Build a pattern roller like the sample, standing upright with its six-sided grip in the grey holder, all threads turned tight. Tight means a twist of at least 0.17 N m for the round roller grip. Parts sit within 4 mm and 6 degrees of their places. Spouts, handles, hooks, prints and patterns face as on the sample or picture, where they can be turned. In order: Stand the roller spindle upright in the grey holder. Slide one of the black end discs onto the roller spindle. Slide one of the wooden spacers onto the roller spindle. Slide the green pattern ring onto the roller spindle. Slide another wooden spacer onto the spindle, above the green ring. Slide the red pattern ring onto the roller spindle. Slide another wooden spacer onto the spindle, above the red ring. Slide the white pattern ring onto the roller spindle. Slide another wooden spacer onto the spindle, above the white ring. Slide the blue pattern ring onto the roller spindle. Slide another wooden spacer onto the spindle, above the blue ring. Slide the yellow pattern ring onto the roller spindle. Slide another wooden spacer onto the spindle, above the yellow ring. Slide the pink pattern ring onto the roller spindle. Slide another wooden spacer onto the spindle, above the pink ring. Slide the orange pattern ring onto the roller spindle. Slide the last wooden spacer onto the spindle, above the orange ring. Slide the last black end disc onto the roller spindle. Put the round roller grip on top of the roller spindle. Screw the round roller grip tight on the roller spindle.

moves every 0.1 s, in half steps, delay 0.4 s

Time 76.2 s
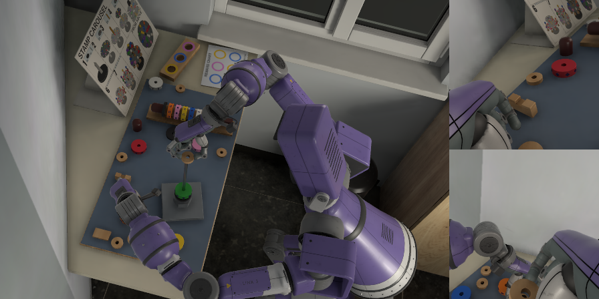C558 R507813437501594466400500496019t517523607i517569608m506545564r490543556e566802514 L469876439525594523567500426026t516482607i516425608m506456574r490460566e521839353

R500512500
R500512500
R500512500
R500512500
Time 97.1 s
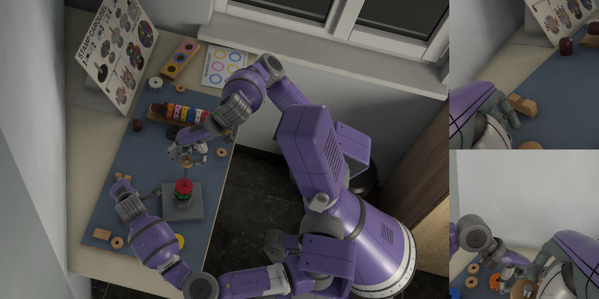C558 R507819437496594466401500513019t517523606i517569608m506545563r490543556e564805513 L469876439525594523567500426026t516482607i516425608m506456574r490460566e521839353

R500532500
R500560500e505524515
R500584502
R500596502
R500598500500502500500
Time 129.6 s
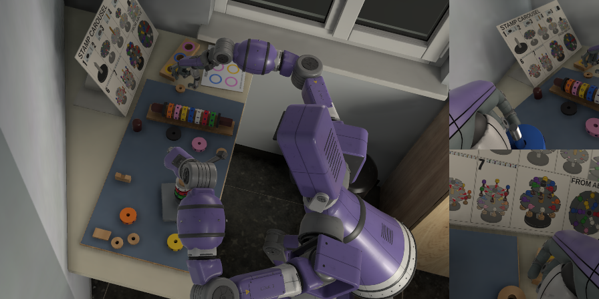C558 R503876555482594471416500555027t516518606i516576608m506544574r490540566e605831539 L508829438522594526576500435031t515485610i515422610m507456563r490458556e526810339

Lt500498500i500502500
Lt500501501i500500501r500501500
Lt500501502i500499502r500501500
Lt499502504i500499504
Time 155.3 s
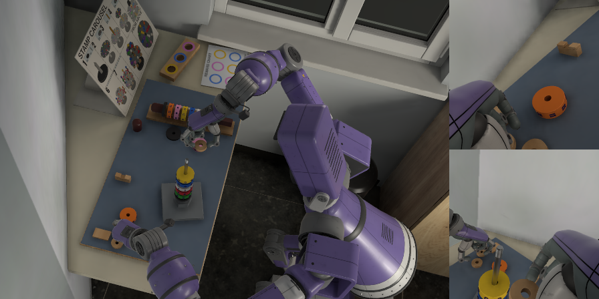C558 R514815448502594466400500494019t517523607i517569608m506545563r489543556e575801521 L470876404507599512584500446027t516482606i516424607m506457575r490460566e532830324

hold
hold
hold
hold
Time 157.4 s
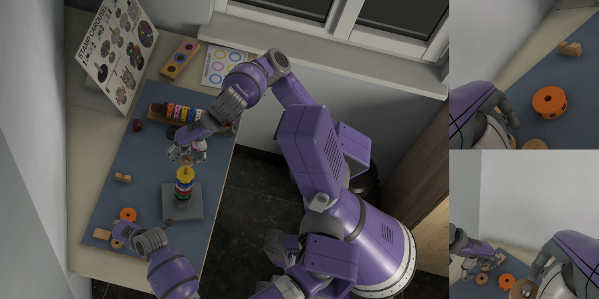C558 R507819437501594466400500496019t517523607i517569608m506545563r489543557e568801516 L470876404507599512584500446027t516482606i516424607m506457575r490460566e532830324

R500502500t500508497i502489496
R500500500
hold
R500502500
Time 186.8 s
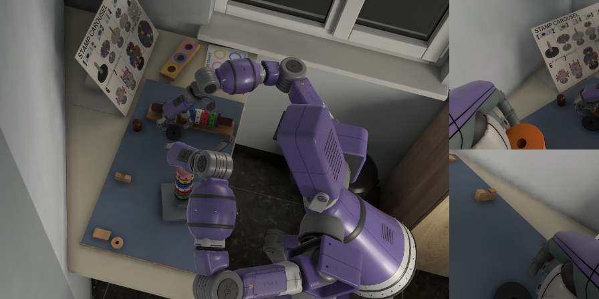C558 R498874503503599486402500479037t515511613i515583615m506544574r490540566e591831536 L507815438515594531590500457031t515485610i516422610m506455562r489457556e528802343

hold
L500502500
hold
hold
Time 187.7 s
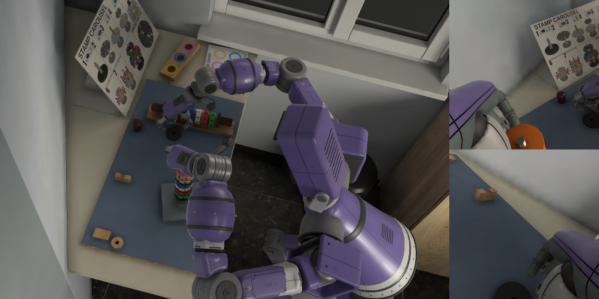C558 R498874503503599486402500479037t515511613i515583615m506544574r490540566e591831536 L507818438515594531590500457031t516484609i516422610m506455562r489457556e527804343

L500516500t501494499i501505499e500502498
Lt500498500i500502500e503496495
Lt500500501i500500501
Lt499501502i500499502
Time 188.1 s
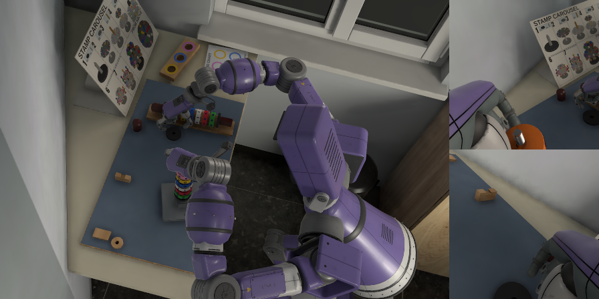C558 R498874503503599486402500479037t515511613i515583615m506544574r490540566e591831536 L507824438515594531590500457031t516484609i516422610m506455562r489457556e527806342

L500500500498500500500t499501503i500498504
L500500500t499501503i500498504
Lt500501503i500499504
Lt501502502i500499502m500501502r500501502
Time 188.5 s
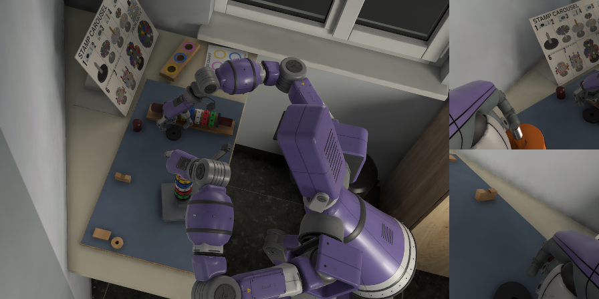C558 R498874503503599486402500479037t515511613i515583615m506544574r490540566e591832536 L507824438515594531590500457032t516485610i515421611m506455562r489457556e527806341

L498500498i500499501m500501506r500501505
L493498484t500502501m500500507r501503506
L484498468t500499496i500501496m500500510r501502508
L472498447500494500500t500496492i500504492
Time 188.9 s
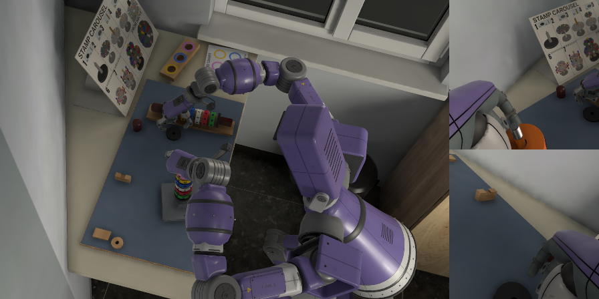C558 R498874503503599486402500479037t515511613i515583615m506544574r490540566e591832536 L507824438515594530590500457035t515487614i515418616m506455563r489458556e527806341

L463504435500488500500
L456530439500482500500t500496496i501504496
L448558448500476500500t500499500i500501500
L442578457500474500500t500496499i500503499m500500499r500499499e509536467
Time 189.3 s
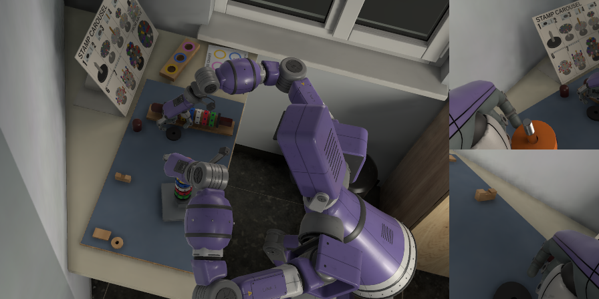C558 R498874503503599486402500479037t515511613i515583615m506544574r490540566e591832536 L504824432514594531591500458033t516487611i515420612m506456573r490460565e528807337

L437582458500474500500t500499499i500501499m500500499r500499500e506534471
L437586458500472500500t501496499i501504499e507538479
L437586458500472500500t500501500i500501500m500500501r500500501e506536481
L437586458500472502500t500501500i500499500m500500501
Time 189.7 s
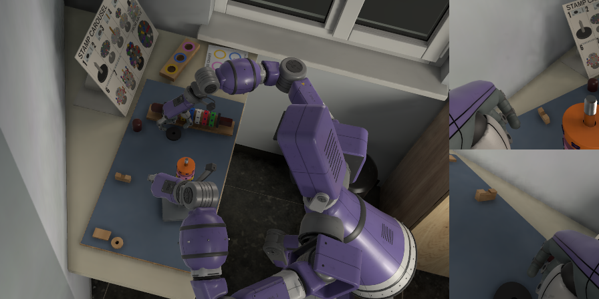C558 R498874503503599486402500479037t515511613i515583615m506544574r490540566e591831536 L494834421510594533596500472028t516483607i516423608m506456574r490460565e531814329

L439582460500472502500i500499500
L437584458500472502500i500499500
L437584458500472500500
L437578458500474500500
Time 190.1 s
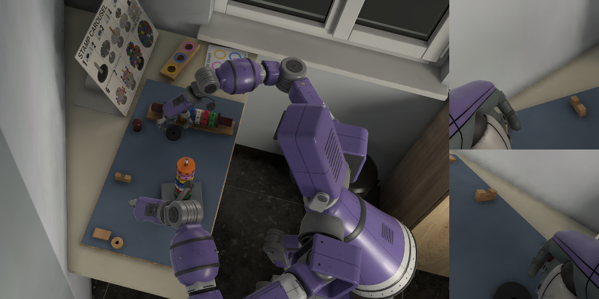C558 R498874503503599486402500479037t515511613i515583615m506544574r490540566e591831536 L481851412503594534600500491026t516482606i516425607m506456574r490459566e532821324

L439572460500474500500e494524507
L450554467500480502500
L468532479500486502500
L484514488
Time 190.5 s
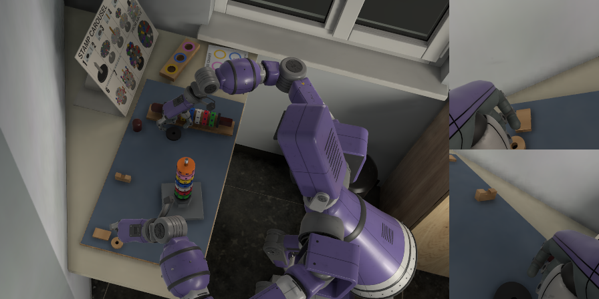C558 R498874503503599486402500479037t515511613i515583615m506544574r490540566e591831536 L468868404497594534599499510027t516482606i516424607m506456575r490460566e532829324

hold
hold
L500500500
L500502502
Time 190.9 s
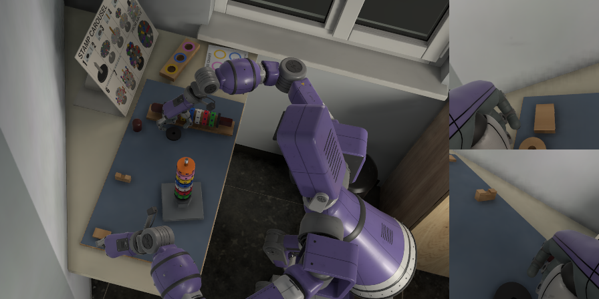C558 R498874503503599486402500479037t515511613i515583615m506544574r490540566e591832536 L460876399493594534598500521027t516482606i516424607m506456575r490460566e531831325

L499508506
L498514508
L500522510
L500526510
L498524508
L500520502t500498500i500503500
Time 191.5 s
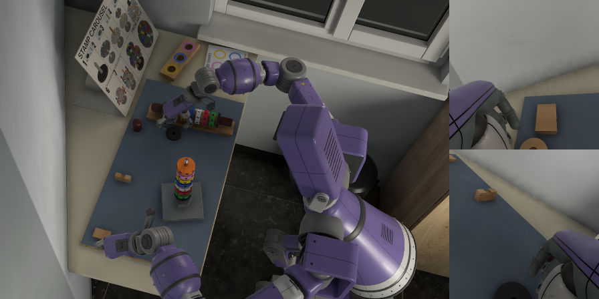C558 R498874503503599486402500479037t515511613i515583615m506544574r490540566e591832536 L460877399493594533598500521027t516482606i516424607m506456575r490460566e531832326

L500510500t500495500i500505500
L500504500
Li501505500
L500502500t501498500i501505500
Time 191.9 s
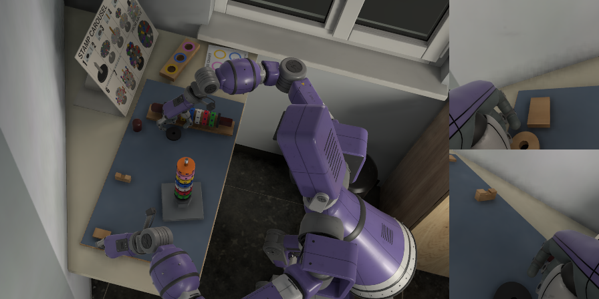C558 R498874503503599486402500479037t515511613i515583615m506544574r490540566e591832536 L460882401493594533598500521027t516482606i516424607m506456575r490460566e530834327

Lt501500500i500502500
Lt500500499i500502499m500500499r500500499
Lt500496499i501505498m500500497r500500497
hold
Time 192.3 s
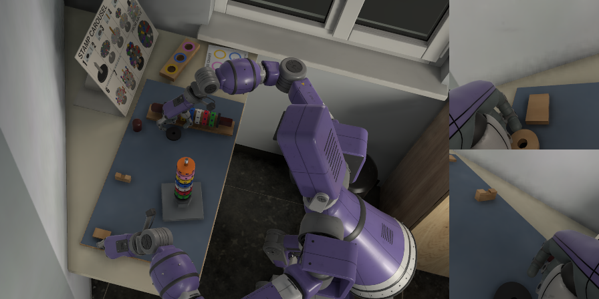C558 R498874503503599486402500479037t515511613i515583615m506544574r490540566e591832536 L460883401493594533598500521020t516478606i517430608m506456575r490460566e530834327

Lt500497499m500500497r500500497
Lt500496499m500500497r500500497
L498498500m500500497
L500484500t500497499m500500497r500500497
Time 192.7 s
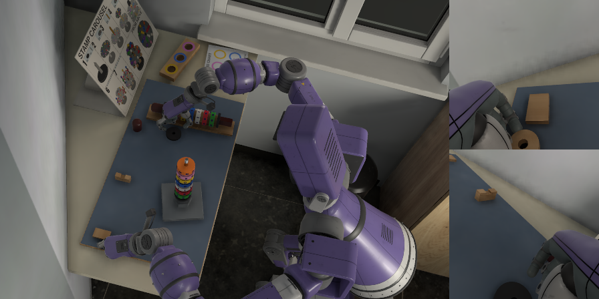C558 R498874503503599486402500479037t515511613i515583615m506544574r490540566e591832536 L460883401493594533598500521019t517478606i517432607m506456573r490459564e530835327

L503466503m500500497r500500497
L516440514500506500500m500500497e500470498
L529418525500512500500m500500497r500499498e500460498
L544408534500518500500m500500497e500458500
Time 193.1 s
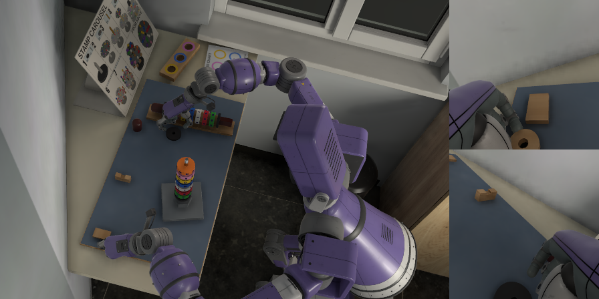C558 R498874503503599486402500479037t515511613i515583615m506544574r490540566e591832536 L460882401493594533598500521018t517477606i518431607m506456569r490459561e530834327

L551412538500520500500e500464502
L552408542500522500500m500499499r499499499e499464504
L552408544500522500500e495462513
L552410542500520500500e494460517
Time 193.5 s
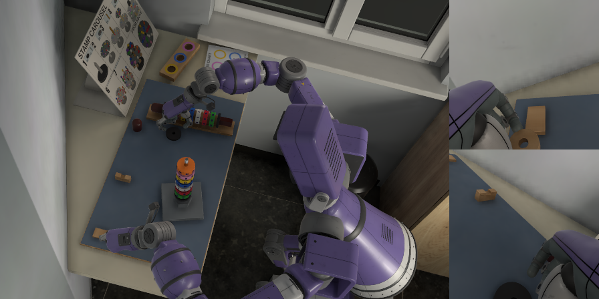C558 R498874503503599486402500479037t515511613i515583615m506544574r490540566e591831536 L464869404494594534599500516018t517477607i517431607m506456565r490459558e531827327

Re500494500 L552410542500520498500e496456518
L553412540500520498500
L552410542500522500500
L552412542500522500500
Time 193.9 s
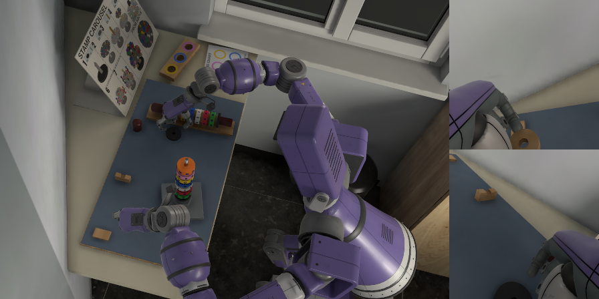C558 R498874503503599486402500479037t515511613i515583615m506544574r490540566e591832536 L476848414499594534600501499018t517477607i517431607m506455564r489458557e530820328

L550410541500520500500
L552412542500520498500e499450535
L554418544500520498500
L559438547500516500500
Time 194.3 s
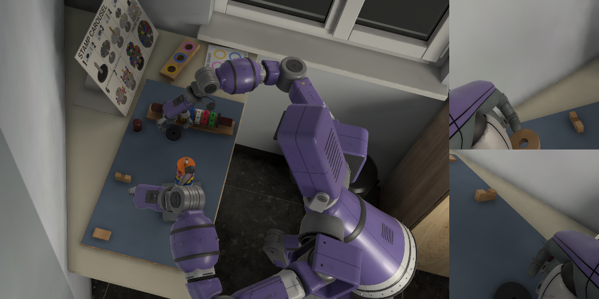C558 R498874503503599486402500479037t515511613i515583615m506544574r490540566e591831536 L486833421504594534599501486018t517477607i517431607m506455564r489458557e529811333

L563462550500510500500
L553486540
L539500529500502500500
L519504514
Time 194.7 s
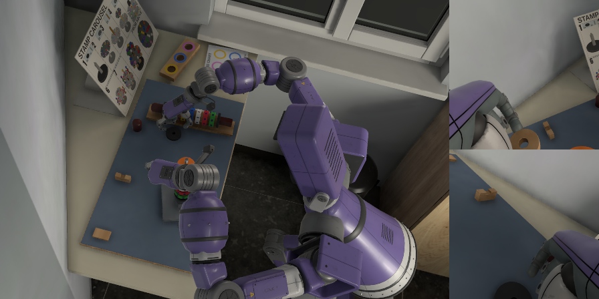C558 R498874503503599486402500479037t515511613i515583615m506544574r490540566e591831536 L497815430509594533596500472018t517477607i517431607m506455564r489458557e529802341

hold
hold
Lt499497499
L498502500
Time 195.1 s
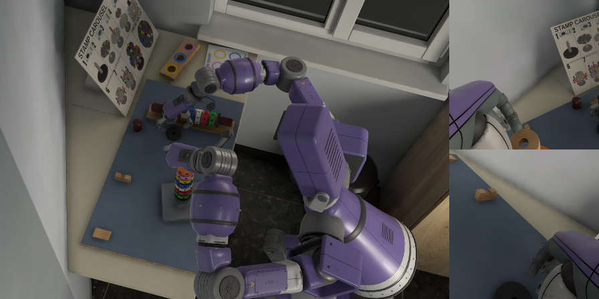C558 R498874503503599486402500479037t515511613i515583615m506544574r490540566e591831536 L507812438510594532595500469018t517477607i517431607m506455564r489458557e528799345

L498504500498500502500
L497508497497500505500
L498510498
L498512498
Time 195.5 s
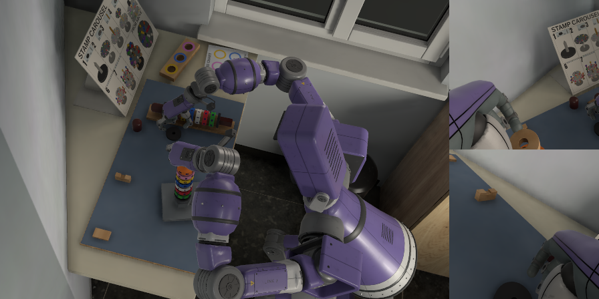C558 R498874503503599486402500479037t515511613i515583615m506544574r490540566e591831536 L507812438510594532595500469018t517477607i517431607m506455564r489458557e528799345

L500512500
L500512500
L500512500
L500512500
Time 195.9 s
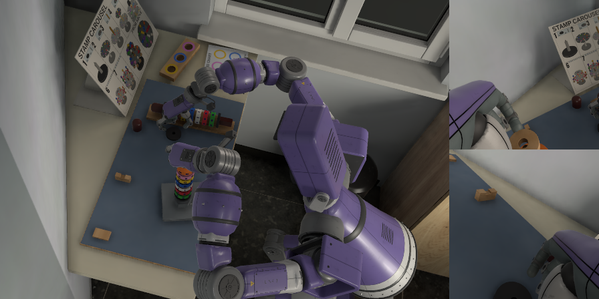C558 R498874503503599486402500479037t515511613i515583615m506544574r490540566e591831536 L507815437508595531595502469018t516477607i517431607m506455564r489458557e528800345

L500514500
L500512500
L500512500
L500512500e503498497
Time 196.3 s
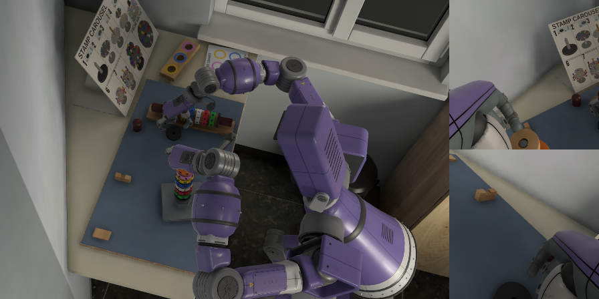C558 R498874503503599486402500479037t515511613i515583615m506544574r490540566e591831536 L507817437508595531595502469018t516477607i517431607m506455564r489458557e528801344

hold
L500502500
hold
hold
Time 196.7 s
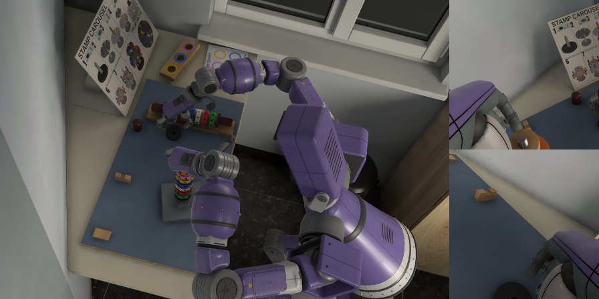C558 R498874503503599486402500479037t515511613i515583615m506544574r490540566e591831536 L507819437508595531595502469018t516477607i518431607m506455564r489458557e527802344

L500506500500500498500
L500512500503500495500
L500514500
L500512500t500498499i500504499
L500508500t500499500i500501500
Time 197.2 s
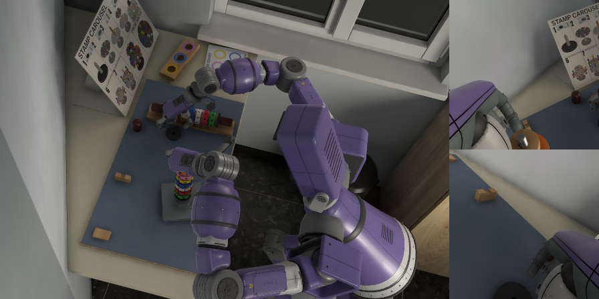C558 R498874503503599486402500479037t515511613i515583615m506544574r490540566e591831536 L507820437508595531595502469018t516477607i518431607m506455564r489458557e528802344

L500502500t500501500i500499500
Li500499500
Lt499503500i500498500
Lt499503500i500498500
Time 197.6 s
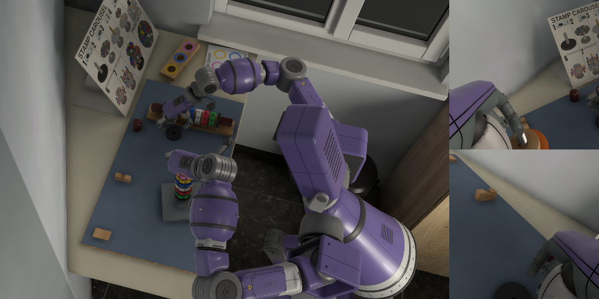C558 R498874503503599486402500479037t515511613i515583615m506544574r490540566e591831536 L507822438510594532595500469018t516477607i517431608m506455564r489458557e527804343

Lt498505500i499495499m500500502r500501501
Lt498505500i499496500m500501505r500501505
Lt499504500m500501507r501502506
Lt501503500i500499500m500501507r501501506
Lt501501500m500500505r500501505
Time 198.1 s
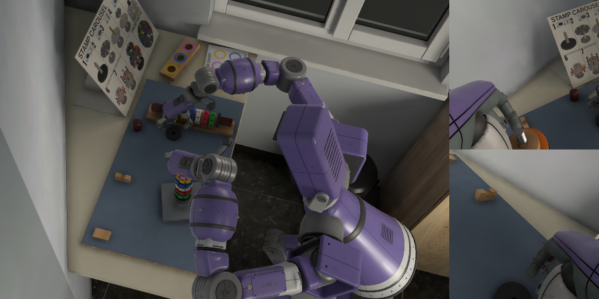C558 R498874503503599486402500479037t515511613i515583615m506544574r490540566e591831536 L507822438510594532595500469023t516480607i517428608m506455564r489458557e527804343

Lt501501500m500500503r500500503
Lt501500499r500500502
R498500498 L497500493m500500501
R495500493 L492500480
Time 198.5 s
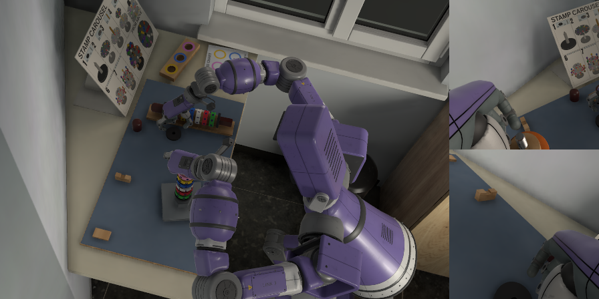C558 R498874503503599486402500479037t515511613i515583615m506544574r490540566e591831536 L507822438510594532595500469028t515484607i516424608m506456572r490460563e527804343

R496500491 L486496458t500500499
R497500495 L479494434500502500500t500499500
L481486416t499505505i499494505
L490476406500504500500t499506506i499493507
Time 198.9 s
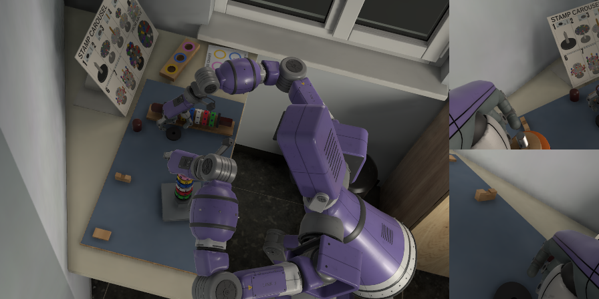C558 R497874503503599486402500479037t515511613i515583615m506544574r490540566e591831536 L506822436510594532595500469028t516483607i516424607m506456574r490460566e528804341

L498480403i499494506e540512429
L500494404500504498500t499503503e545520426
L501510420498504498500e540522439
L502518445498504500500e530522455
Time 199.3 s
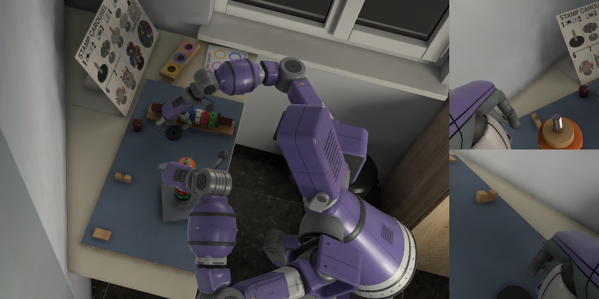C558 R497874502503599486402500479037t515511613i515583615m506544574r490540566e590831535 L503820423510594532595500468031t516485609i516421611m506456574r490460566e532808329

L502516472
hold
hold
hold
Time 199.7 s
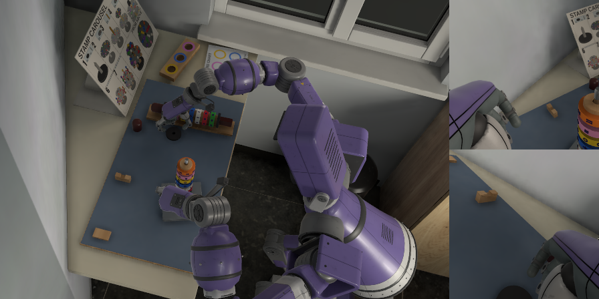C558 R497874502503599486402500479037t515511613i515583615m506544574r490540566e590831535 L503820405512594532594500466038t515489613i515417615m506456574r490460566e540812317

R500510500
R502518500
R503528503
R503530503
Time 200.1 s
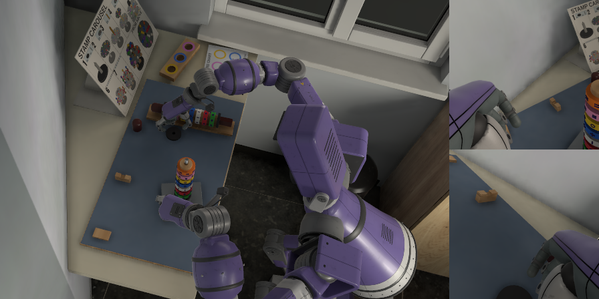C558 R497874502503599486402500479037t515511613i515583615m506544574r490540566e590831535 L504821403512594532594500465038t515489614i515417615m506456574r490460566e541813315

R502526500
R500520500t500503496i500498496
R500516500t501505494i501496493
R500514500t501505494i501496494
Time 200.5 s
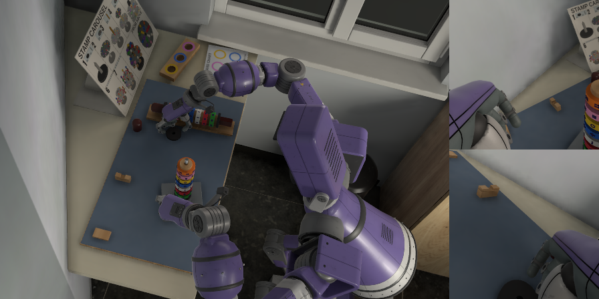C558 R497879503503599486402500479037t515511613i515583615m506544574r490540566e591833535 L504821403512594532594500465038t515489614i515417615m506456574r490460566e541812315

Rt500502498i500498499
R500504500t499501502i499497501m500500499
Rt499504503i500493501m500500497r500500497
Rt500507502i501491499
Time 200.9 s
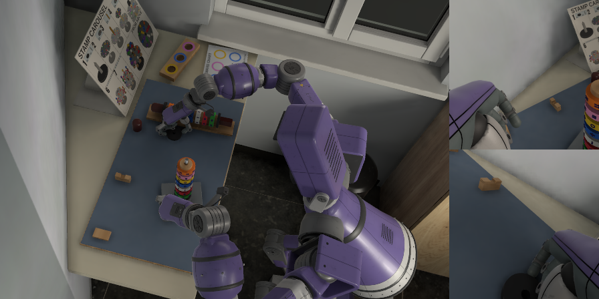C558 R497882503503599486402500479032t516515608i516580609m506544574r490540566e591834535 L504821403512594532594500465038t515489614i515417615m506456574r490460566e541812315

Rm500500497
Rt500508499i501492497m500500497r500500497
Rm500500497
Rm500500497r500500497
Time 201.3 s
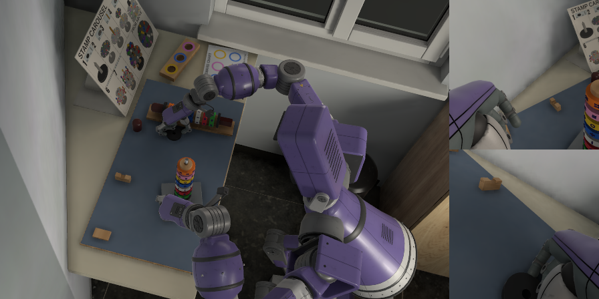C558 R497882502503599486402500479031t516515609i515578610m506544572r490540563e591834535 L504821403512594532594500465038t515489614i515417615m506456574r490460566e541812315

Rm500500497r500501497
hold
Rm500500497r500501497
hold
hold
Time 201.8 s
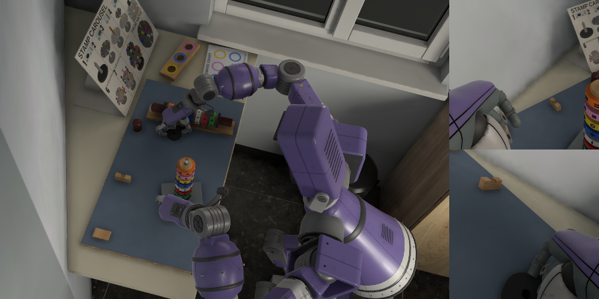C558 R497882502503599486402500479031t516515609i516578609m506544568r490540560e591834535 L504821403512594532594500465038t515489614i515417615m506456574r490460566e541812315

R500490500m500501498r500501499
R501468494
R503438476500502500500
R506416454500504500500e494466499
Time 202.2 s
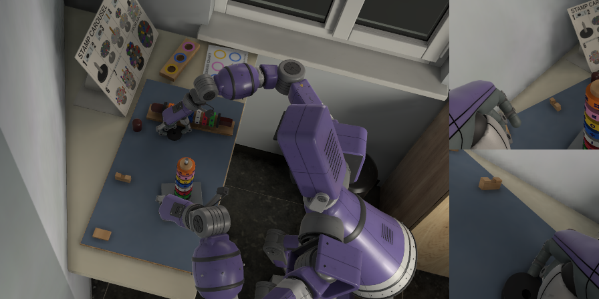C558 R497882502503599486402500479031t516515609i516578609m506544565r490541557e591834535 L504821403512594532594500465038t515489614i515417615m506456574r490460566e541812315

R507408438500506500500e485460495
R509406428500508500500
R511412429500506500500
R512412427500506500500
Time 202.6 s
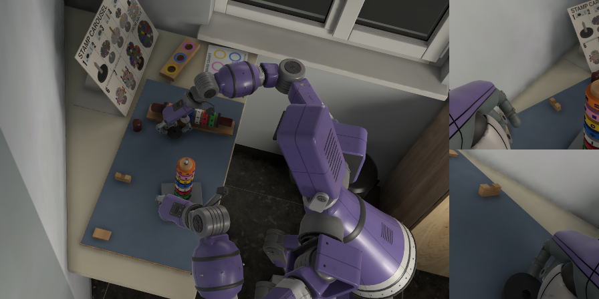C558 R498874500503599486402500480031t515515609i516578609m506545563r490542556e590830535 L504821403512594532594500465038t515489614i515417615m506456574r490460566e541812315

R510408426500506500500
R510408426500506500500e460452475
R510410426500506500500e462444469
R512410425500506500500
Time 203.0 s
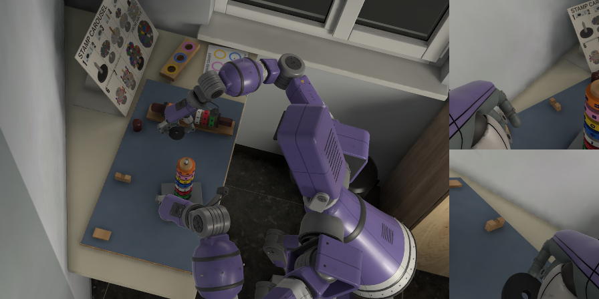C558 R500855486502599486401500484031t515515609i516578609m506545563r490542556e585823533 L503821403512594532594500465038t515489614i515417615m506456574r490460566e541812315

R512414427498508498500
R510410426498506500500
R509414428500506500500
R510414424500506500500
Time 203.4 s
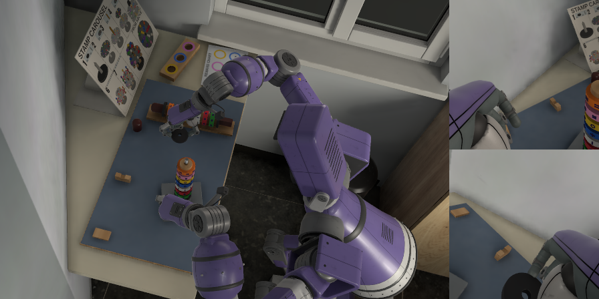C558 R503835468501599487401500490031t515515609i516578609m506545563r490542556e578812527 L504822403512594531594500465038t515489614i515417615m506456574r490460566e541813316

R512432417500506500500
R513458413500504500500e461464443
R510484426e465482454
R507500448
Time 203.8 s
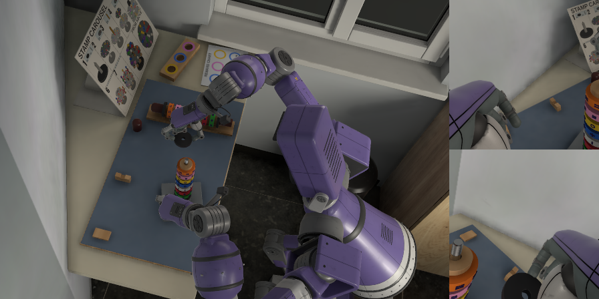C558 R504819456501599486400500494031t515515609i516578609m506545563r490542556e570801517 L504821403512594532594500465038t515489614i515417615m506456574r490460566e541813316

R503506474
L500500500
hold
R500500500
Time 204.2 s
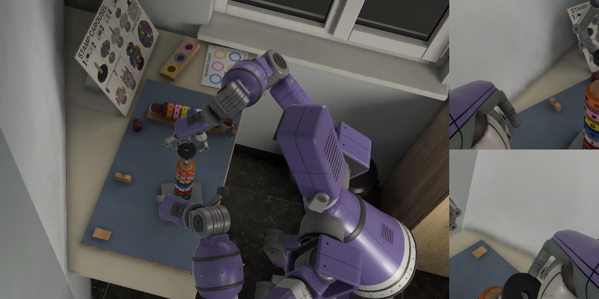C558 R507811440501599486400500496031t515515609i516578609m506545563r490542556e563796507 L504821403512594532594500465038t515489614i515417615m506456574r490460566e541812315

hold
R500504500
R500508500
R500510500
R500510500
